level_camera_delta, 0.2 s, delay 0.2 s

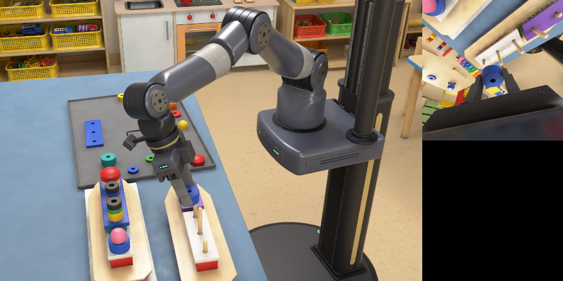R -48 655 888, 34 94 -4, 11 0 99, 43. Base. Camera 865, 0 51 86, 100 0 0

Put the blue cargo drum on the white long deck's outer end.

R521546459500494500489 B500500500
